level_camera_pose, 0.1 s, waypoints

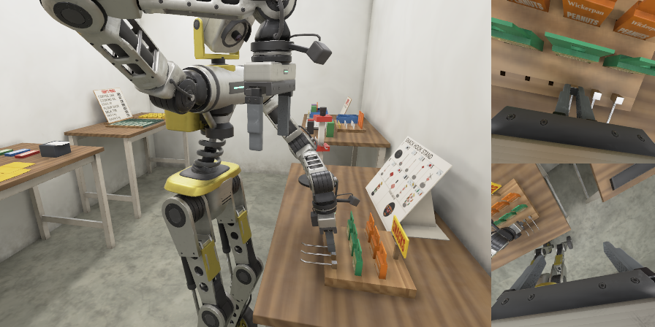R 43 111 500, 0 100 0, -46 0 -89, 110. L 254 514 760, 20 98 -5, -22 -1 -97, 13. Base. Camera 1277, 0 31 95, 100 1 0
R511528375500600500454500411110 L564628440520598495478499403013 B500500500

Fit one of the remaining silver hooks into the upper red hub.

L564621440520598495477499403000
